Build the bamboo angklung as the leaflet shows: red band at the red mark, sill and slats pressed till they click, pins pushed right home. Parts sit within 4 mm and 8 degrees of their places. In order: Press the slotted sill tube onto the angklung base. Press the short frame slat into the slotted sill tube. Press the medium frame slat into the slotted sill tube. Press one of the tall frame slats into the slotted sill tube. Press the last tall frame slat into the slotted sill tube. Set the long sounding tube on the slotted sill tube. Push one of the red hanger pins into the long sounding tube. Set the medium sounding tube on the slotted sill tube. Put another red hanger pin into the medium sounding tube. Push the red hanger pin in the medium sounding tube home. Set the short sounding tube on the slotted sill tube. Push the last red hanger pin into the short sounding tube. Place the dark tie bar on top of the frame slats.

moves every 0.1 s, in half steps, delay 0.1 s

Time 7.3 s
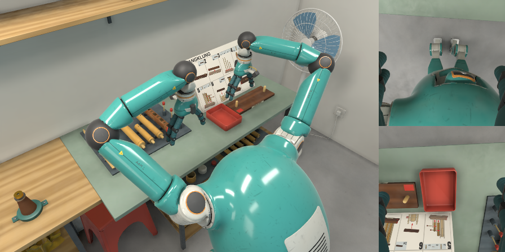C541 R555679513500600501423501436126t500425646i512574647m488574647e625635488 L496665432499600500576500565126t500575645i512426647m488426647e438632391

hold
R500496500 L500496500
R500484498e500472484 L502484498e498502516
R500468498e498446472 L502468498e496496524
R500454498502500502500e498434470 L502458498502500502500e500482520
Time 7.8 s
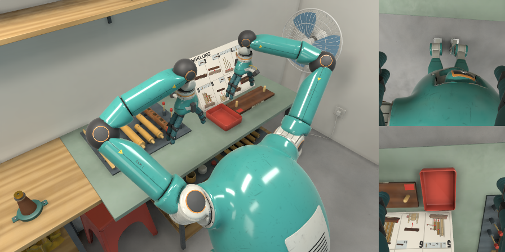C541 R555676513500600501423500436126t500425646i512574647m488574647e624633487 L496662431499600501576500565126t500575645i512426647m488426647e438632393

R500446498e496430468 L500448498e504474516
R502444498e492428468 L502444498e508468510
R502452498e494434472 L502452498500500500500e506466502
R502456498e496438476 L502458498e506464498
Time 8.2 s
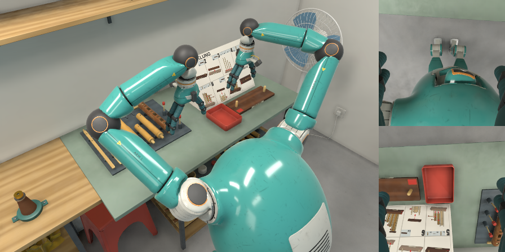C541 R556664512499600501423500436126t500425646i512574647m488574647e623617480 L496651431498600502576500565126t500575645i512426647m488426647e439627396

R500458500502500502500e494438476 L502458500e506462494
R500458500e494436474 L500458500502500502500e508462492
R500456498e490436472 L500458498e508462492
R500458498e490438476 L502460498e510464488
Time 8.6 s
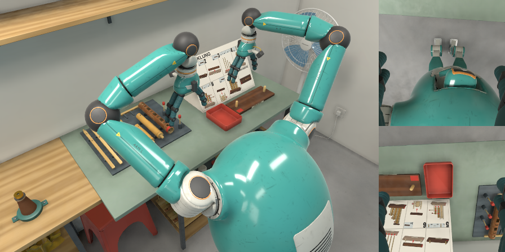C541 R556654512499600502423500436126t500425646i512574647m488574647e622603474 L497641431498600503576500565126t500575645i512426647m488426647e440618395

R500460498e494446484 L500462498e510464486
R500462500e496454492 L500462500e512466482
R500468502e496464500 L498468504500500498500e512472484
R498480506498500498500e494472504 L496478506498500498500e512482484
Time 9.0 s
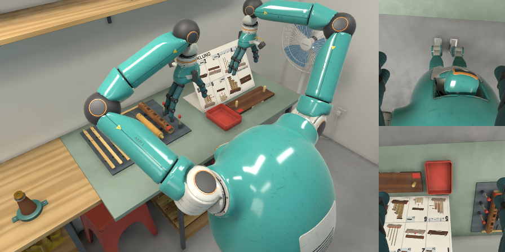C541 R556645512499600502423501436126t500425646i512574647m488574647e620591470 L497633430498600502576500565126t500575645i512426647m488426647e443610392

R496496506e488482506 L494492508496500498500e510494488
R494508506498500498500e492494506 L494504508498500498500
hold
hold
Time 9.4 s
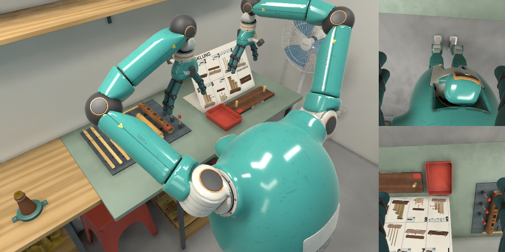C541 R555646513501600500423501436126t500425646i512574647m488574647e618587471 L496632432500600500576500565126t500575645i512426647m488426647e445608390

hold
hold
R500494496502496504500t500507500i500493500m500493500 L486506490500498500500t500492500i500508500m500508500e490496478
R496492494506490508500t500512500i500488500m500488500e526510504 L466516484500496500500t500488500i500512500m500512500e478496454
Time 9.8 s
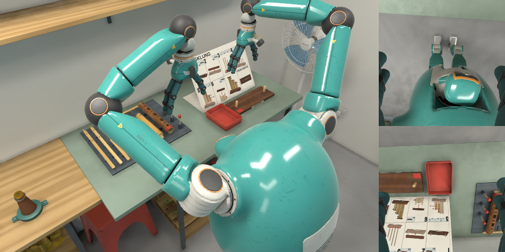C541 R555645513500600501423501436126t500425646i512574647m488574647e618587472 L495632432499600501576500565126t500575645i512426647m488426647e445609390

R492488490510486512500t500511500i500489500m500489500e538520510 L450524476502494500500t500489500i500512500m500512500e470494432
R492486488512482514500t500509499i500490499m500490499e544524512 L440532470502492500500t500491500i500511500m500511500e468494414
R494486486514478516500t500507500i500489500m500489500e546528514 L428540464502490500500t500493500i500511500m500511500e471496398
R494486486516474516500t500506500i500489500m500489500e548526508 L420546460502488500500t500494500i500511500m500511500e473506394
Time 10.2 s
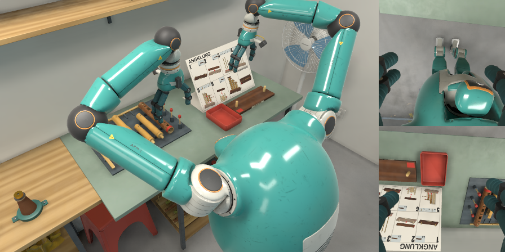C541 R553643511491599508432499427104t500439646i512559647m488559647e625591474 L483638426500600501573499569103t500561646i512441647m488441647e439608376

R496490488516472516500t500506500i500488500m500488500 L416552458502488500500t500494500i500511500m500511500e473526404
R496488488518470516500t500506500i500489500m500489500 L414552460502486500500t500494500i500511500m500511500e476536414
R498490488518470514500t500507500i500489500m500489500 L414552464500486500500t500493500i500511500m500511500e482536420
R498492488518472512500t500508500i500488500m500488500e536524500 L412550464500486500500t500492500i500511500m500511500e490532424
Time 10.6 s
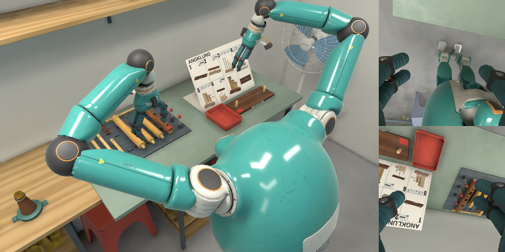C541 R552640508474595518452503412081t500447646i512544647m488544647e637599476 L462651416500600503564498576080t500553646i512456647m488456647e432614350

R498492490518472512500t500509500i500488500m500488500e534524500 L410548465500486502500t500491500i500512500m500512500
R498492490520470512500t500509500i500490500m500490500 L410548467500486502500t500491500i500505500m500505500
R500496492520470510500t500509500i500495500m500495500 L412548470498488500500t500491500i500505500m500505500
R498498494520470508500t500509500i500497500m500497500 L414544472498490500500t500491500i500504500m500504500
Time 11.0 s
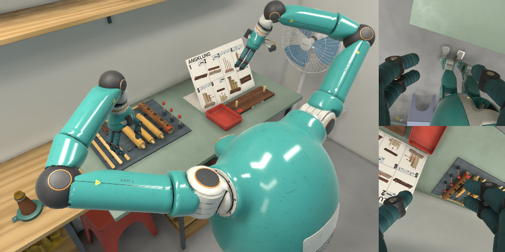C541 R551639506463590523469512406061t500456646i512533647m488533647e643603476 L445661410500600502557498582062t500544646i512465647m488465647e432619338

R498498494520470508500t500511500i500498500m500498500 L422536476498490502500i500501500m500501500
R498498492520472508500t500507499i500492499m500492499 L434530480498492502500t500492499i500508499m500508499
R498500494522472506500t500503500i500499500m500499500 L452524486500494502500t500497500i500502500m500502500
R498500494522470506500t500506499i500496499m500496499 L468518490500496500500t500492499i500506499m500506499
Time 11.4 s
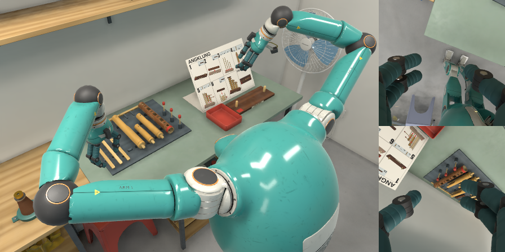C541 R550638505452584527490525404046t500466646i512529647m488529647e648611478 L429669404500600501552499586049t500535646i512469647m488469647e432623331

R496502494522470506500t500502500i500503500m500503500 L482508494t500498500i500498500m500498500
R496504496522472506500t500501500
R494502498522472506500 L500498500500500502500
R494502496522472504500
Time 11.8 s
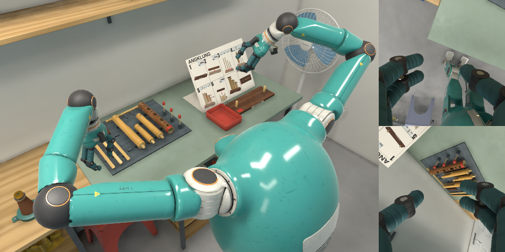C541 R549639504442576529509541409044t500469645i512530646m488530646e652620480 L426671403500600501551499586045t500532645i512469646m488469646e432624330

R492504496522472504500
R492506498524472504500
R492506498524472504500
R490506498524472504500
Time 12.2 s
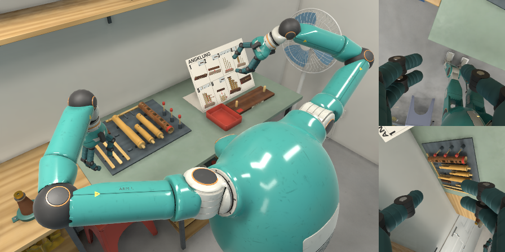C541 R547640503434569528526557422046t500468645i512531646m488531646e655627482 L426670403500600501551500586046t500532646i512469646m488469646e432624330

R488506496524472504500
R486506496524474504500
R486506498524474504500
R486506498526474504500
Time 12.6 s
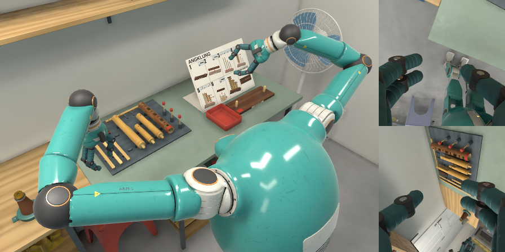C541 R544641502426562526539571441046t500468645i512531646m488531646e656633483 L426670403500600501551500586046t500532646i512469646m488469646e432624330

R484506498526474504500
R482506498526474504500
R482506496526474506500
R482506496528474506500
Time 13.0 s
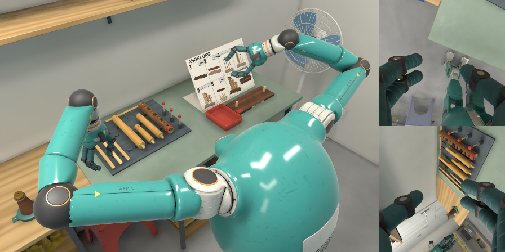C541 R540642502420555522546581465046t500468645i512531646m488531646e656638484 L426670403500600501551500586046t500532646i512469646m488469646e432624330

R482506496528476506500
R480506496528476506500
R480506496528476506500
R478504496528478506500
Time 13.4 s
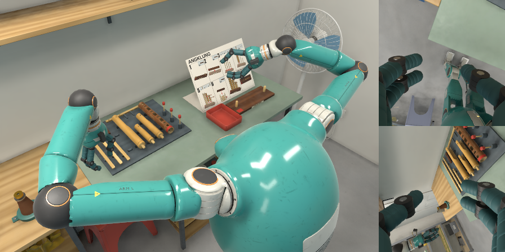C541 R536643501413547517547588492046t500468645i512531646m488531646e656642485 L426670403500600501551500586046t500532646i512469646m488469646e432624330

R478504496528478506500
R478504494528478506500
R478504494528478508500
R480504492528478508500
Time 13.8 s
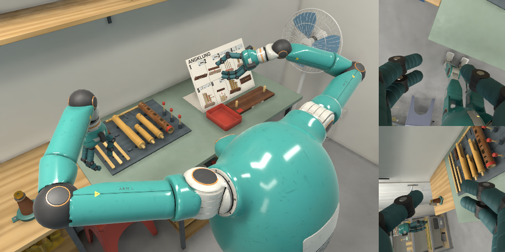C541 R531644499409540511541589519046t500468645i512531646m488531646e655643486 L426670403500600501551500586046t500532646i512469646m488469646e432624330

R480502492528478508500e492510508
R478500492528478508500
R478500492530478510500
R480502492530480510500
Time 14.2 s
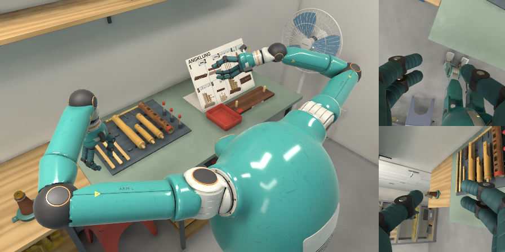C541 R526644497406533503531584544046t500468645i512531646m488531646e653646488 L426670403500600501551500586046t500532646i512469646m488469646e432624330

R480502490528480510500
R480500490528480512500
R482500488530480512500
R484500488530480512500
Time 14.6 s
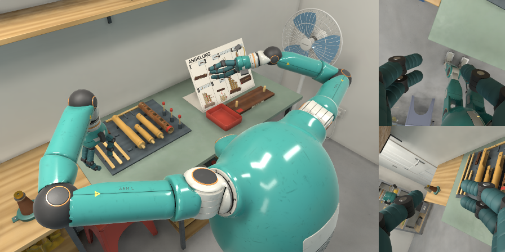C541 R522644495403524495515574565046t500468645i512531646m488531646e649654492 L426670403500600501551500586046t500532646i512469646m488469646e432624330

R484498488528480512500
R484498486528480512500
R486498486528480514500
R486498486528480514500
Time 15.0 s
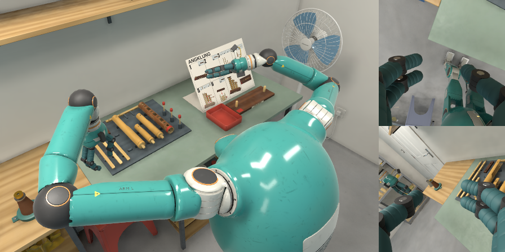C541 R518644491403517483495556582046t500468645i512531646m488531646e640669495 L426670403500600501551500586046t500532646i512469646m488469646e432624330

R488498484528480514500
R490498482528480516500
R492498482526478516500
R494498482526478516500
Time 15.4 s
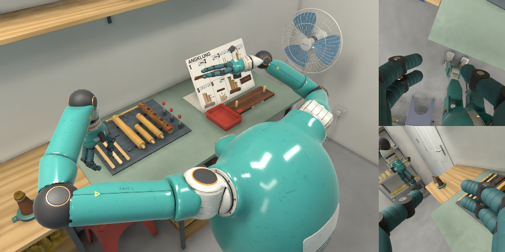C541 R516643488404511473479539589046t500468645i512531646m488531646e634677496 L426670403500600501551500586046t500532646i512469646m488469646e432624330

R496498482526480518500
R498498480524478518500
R500498480522478518500
R502498480520478518500
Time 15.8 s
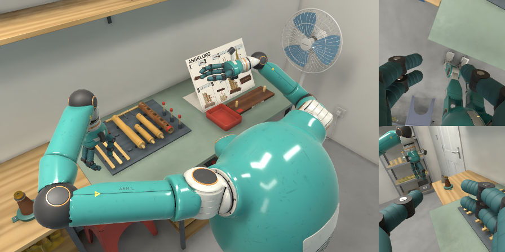C541 R515643483409505458460518590046t500468645i512531646m488531646e625686496 L426670403500600501551500586046t500532646i512469646m488469646e432624330

R506500482516480516500
R506500484514484512500
R506500488510488510500
R504500490506490508500
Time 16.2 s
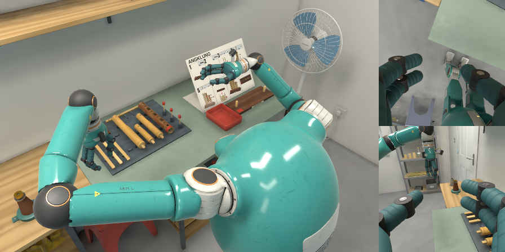C541 R516642479415501447447503585046t500468645i512531646m488531646e618692495 L426670403500600501551500586046t500532646i512469646m488469646e432624330

hold
hold
R500500500500500500500
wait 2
B501498498
B502494494
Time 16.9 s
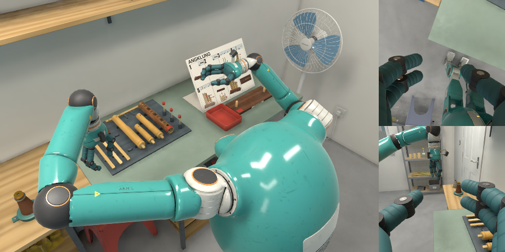C541 R517642478417499444444500583046t500468645i512531646m488531646e616694494 L426670403500600501551500586046t500532646i512469646m488469646e432624330

B503490490
B505486486
B506482482
B507478479
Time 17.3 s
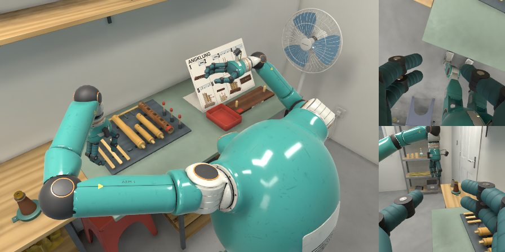C541 R521642482416499446446500584046t500468645i512531646m488531646e622694496 L428670410500600501553499585046t500532646i512469646m488469646e433624337

B508475476
B510472473
B510470470
B511467467
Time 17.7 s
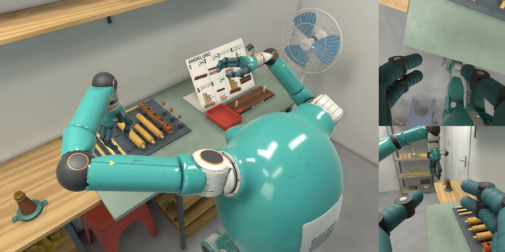C541 R535642494412500453453500588046t500468645i512531646m488531646e636694500 L437670429500600501559500581046t500532646i512469646m488469646e436624355

B511465465
B511464464
B512463463
B512462463
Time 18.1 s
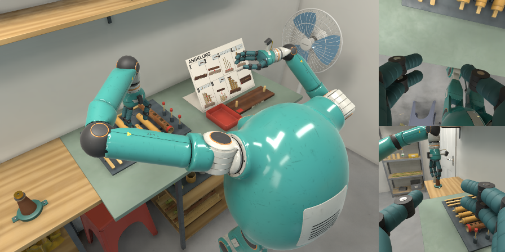C541 R555642510407499462462500593046t500468645i512531646m488531646e656694505 L451670455500600500567500574046t500532646i512469646m488469646e442624382

B512461462
B512462462
B512463463
B512464465
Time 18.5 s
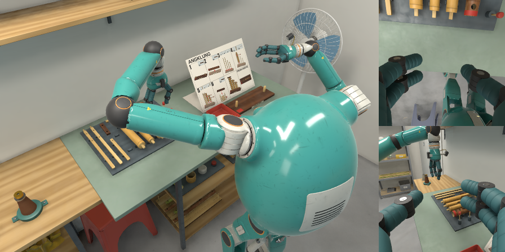C541 R579642524404499473473500596046t500468645i512531646m488531646e679694507 L470670482500600500575500566046t500532646i512469646m488469646e452624410

B511466467
B510468468
B510470470
B509473474
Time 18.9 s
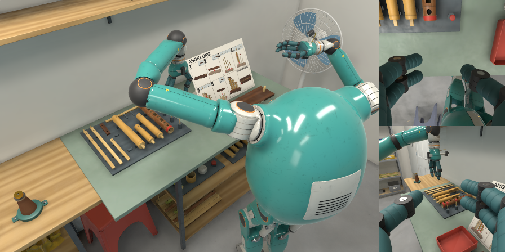C541 R602643534401499483483500599046t500468645i512531646m488531646e700694507 L489670504500600500582500558046t500532646i512469646m488469646e464624434

B508477477
B507480480
R498500498 B506484483
B504487487
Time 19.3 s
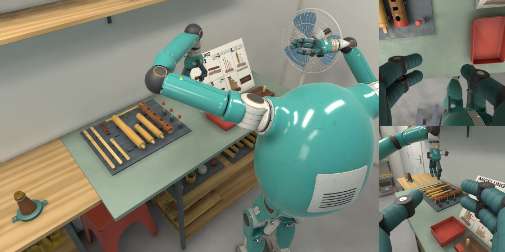C541 R619642540400499491491500600046t500468645i512531646m488531646e714694506 L504670518500600500586500551046t500532646i512469647m488469646e474624450

B503491491
hold
hold
hold
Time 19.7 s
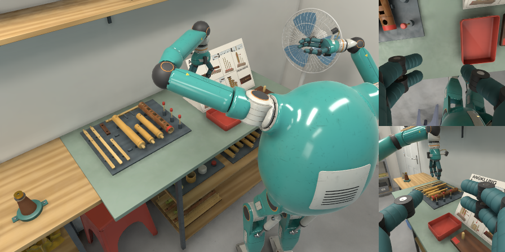C541 R626643541400499493493500600046t500468645i512531646m488531646e720694505 L510670523500600500587500549046t500532646i512469646m488469646e478624456

hold
hold
hold
hold
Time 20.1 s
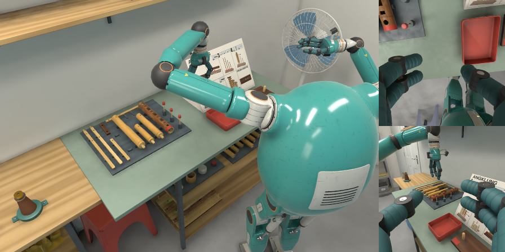C541 R625643541400499493493500600046t500468645i512531646m488531646e720694505 L509670523500600501587500549046t500532646i512469646m488469646e478624456

hold
L484508504500498500500
L466518508498496500500
L448528512498494502500
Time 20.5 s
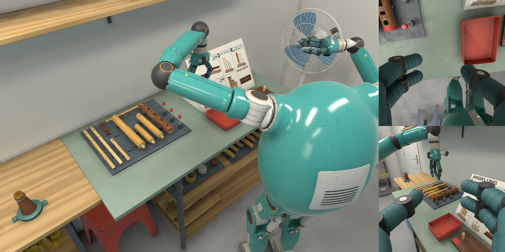C541 R626643541400499493493500600046t500468645i512531646m488531646e720694505 L508671523500600501587500549046t500532646i512469647m488469646e478624455

L434536514498494502500
L422544516498494502500
L414550516496492502500
L412556516496492504500
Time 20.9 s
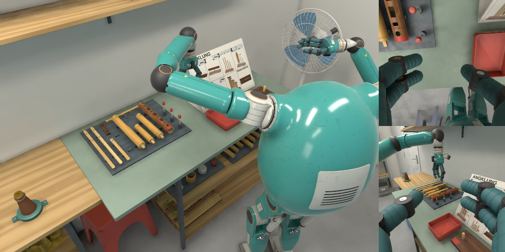C541 R626643541400499493493500600046t500468645i512531646m488531646e720694505 L494679526499600498585501553046t500532646i512469647m488469646e477627454

L412560514496494506500
L414564510496494508500
L420568508496494508500
L426572504496494508500
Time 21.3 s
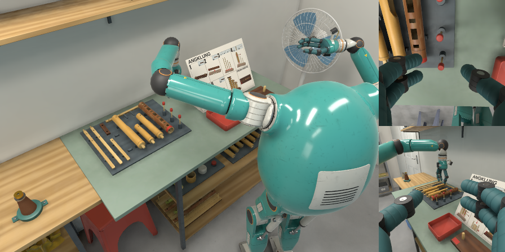C541 R626643541400499493493500600046t500468645i512531646m488531646e720694505 L473694529496600494581507558046t500532646i512469647m488469646e476633458

L434574502498494508500
L446568500498494508500e502520514
L460560498498494508500
L474546498500496508500
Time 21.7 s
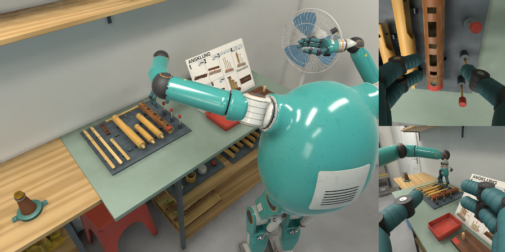C541 R625642541400500493493500600046t500468645i512531646m488531646e720694505 L460708529492599491578512561046t500532646i512469647m488469647e476638461

L484536496500498506500
L492518500
hold
L500500500
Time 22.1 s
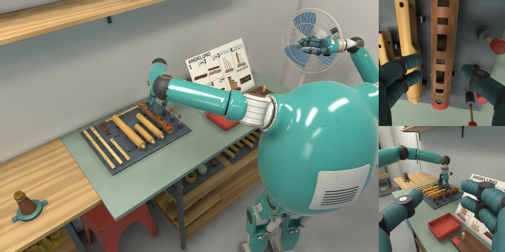C541 R626643541400499493493500600046t500468645i512531646m488531646e720694505 L456715528488599490576515563046t500532646i512469647m488469646e476641462

hold
L500500500
L498510500
L496520502
L494524502
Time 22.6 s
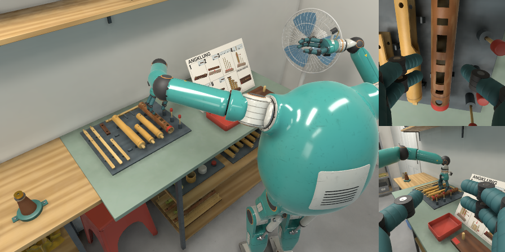C541 R626643541400499493493500600046t500468645i512531646m488531646e720694505 L455716528488599491576515563046t500532646i512469647m488469646e476641462

L494526502
L494526502
L496526502
L496524500
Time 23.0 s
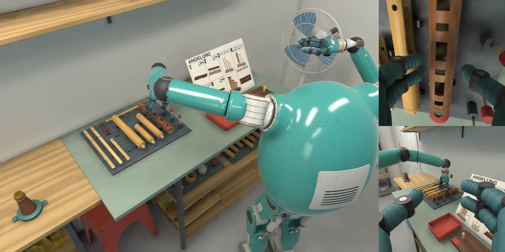C541 R626643541400499493493500600046t500468645i512531646m488531646e720694505 L454722529488599490576515563046t500532646i512469647m488469647e477644464

L496524498
L496524496
L498522496
L500514498
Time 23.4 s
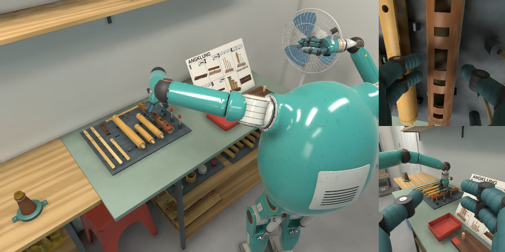C541 R626643541400499493493500600046t500468645i512531646m488531646e720694505 L453727529488599490576515563046t500532646i512469647m488469647e477646465

hold
L500500500
hold
Lt500496500i500504500m500504500
Lt500495500i500505500m500505500
Lt500495500
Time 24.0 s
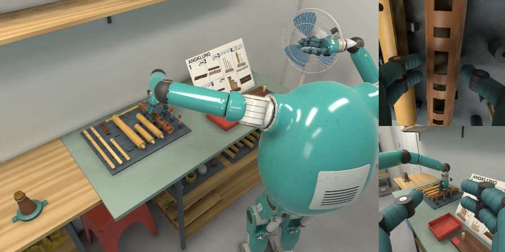C541 R626643541400499493493500600046t500468645i512531646m488531646e720694505 L453729528488599491576515563046t500532646i512469647m488469647e477647465

Lt500495500i500505500m500505500
Lt500500499i500505500m500505500
Lt500501500i500501500m500501500
Lt500493498i500504499m500504499
Lt500485496i500508498m500508498
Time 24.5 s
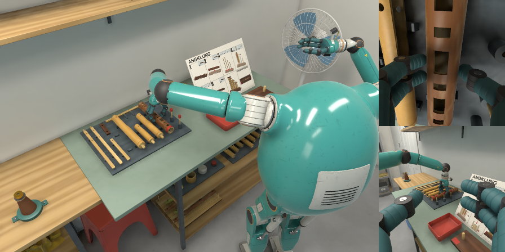C541 R626643541400499493493500600046t500468645i512531646m488531646e720694505 L453729528488599491576515563038t500529645i512474647m488474647e477647465

Lt500480493i500512496m500512496
Lt500482494i500513496
Li500514496m500513496
Lt500483495
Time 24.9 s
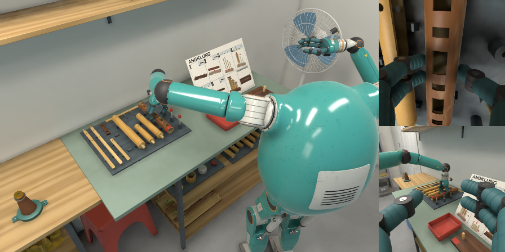C541 R626643541400499493493500600046t500468645i512531646m488531646e720694505 L453729528488599491576515563034t500526645i512474646m488475646e477647465

hold
L500498500
L500486500
L500474500
L500468500
L502466498500500498500
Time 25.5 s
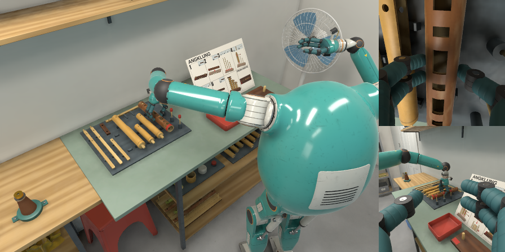C541 R625643541400499493493500600046t500468645i512531646m488531646e720694505 L453726528488599491576515563034t500526645i512475646m488475646e477646464

L504458494500504498500
L508450488502510496500
L516434482504514496500
L526424476506518494500
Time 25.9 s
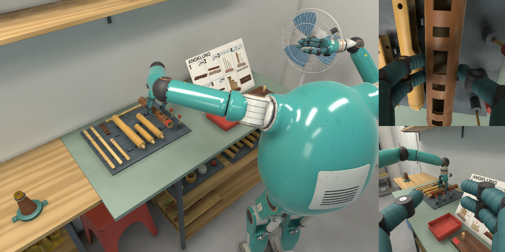C541 R625643541400499493493500600046t500468645i512531646m488531646e720694505 L454717527489599492579514560034t500526645i512475646m488475646e476641461

L544420474506524494500
L560424474508528494500
L578436478508530494500
L592452485508530494500
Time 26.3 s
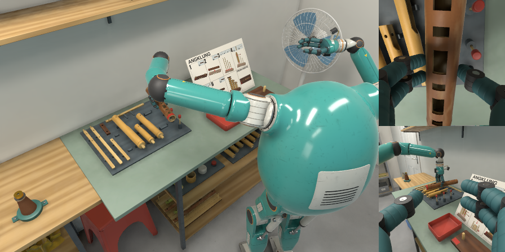C541 R625643541400499493493500600046t500468645i512531646m488531646e720694505 L464700522492600499588508546034t500526645i512474646m488475646e475632449

L600466495508532494500
L604476503508532494500
L604488509506530496500
L606494513506530498500e502496522
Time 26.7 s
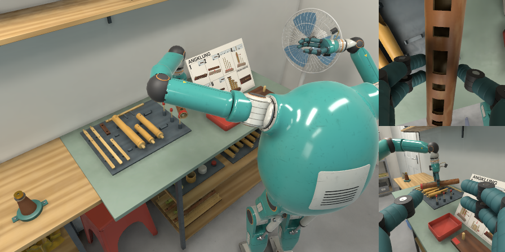C541 R626643541400499493493500600046t500468645i512531646m488531646e720694505 L485692520496600507597502524034t500526645i512474646m488475646e475628443

L606498519506528498500
L604500523506528498500
L604504525506528498500
L602506527506528500500
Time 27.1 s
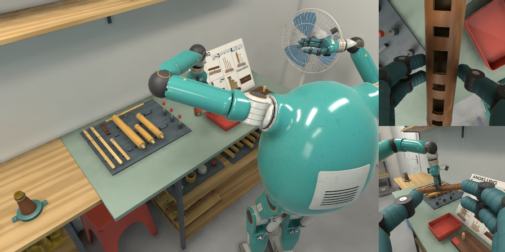C541 R626643541400499493493500600046t500468645i512531646m488531646e720694505 L508692524499599512600501502034t500526645i512474646m488475646e476629451

L602508531506528502500
L600508533504528502500e526516584
L600508537504526502500e534514588
L598510541504526504500e541516592
